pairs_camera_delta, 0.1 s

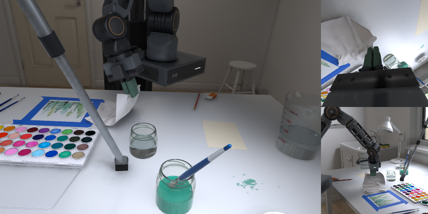R -84 -44 696, 29 90 33, 92 -17 -35, 2. Camera 358, 5 -90 -43

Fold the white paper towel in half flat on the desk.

position x=+22 y=-1 z=-6 rotation rx=+1.3 ry=-1.4 rz=+3.1 grip=+1
